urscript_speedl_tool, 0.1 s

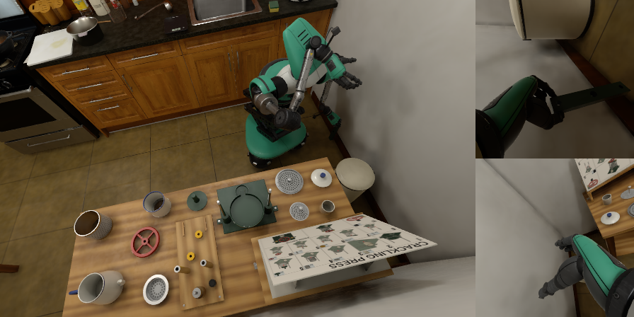R 459 660 792, 92 37 11, 0 27 -96, 96, tips 15 -12 123, 21 106 124, 4 106 125, -13 107 122, -28 104 102. L 712 1463 1138, 73 67 15, -20 0 98, 18, tips 16 -24 124, 16 -69 125, 6 -45 62, -10 -42 56, -22 -42 51. Base. Camera 1762, -7 86 50, 100 9 0

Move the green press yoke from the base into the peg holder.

speedl(in_tool([0.000, 0.000, 0.000, 0.00, 0.00, 0.00]), a=5) # right
rq_move(0) # right
set_thumb([0.000, 0.000, 0.000]) # right
set_index([0.000, 0.000, 0.000]) # right
set_middle([0.000, 0.000, 0.000]) # right
set_ring([0.000, 0.000, 0.000]) # right
set_little([0.000, 0.000, 0.000]) # right
speedl(in_tool([-0.002, -0.008, -0.013, 0.00, 0.00, 0.00]), a=5) # left
rq_move(248) # left
set_thumb([0.000, 0.000, 0.000]) # left
set_index([0.000, 0.000, 0.000]) # left
set_middle([0.000, 0.000, 0.000]) # left
set_ring([0.000, 0.000, 0.000]) # left
set_little([0.000, 0.000, 0.000]) # left
set_base([0.000, 0.000, 0.00])
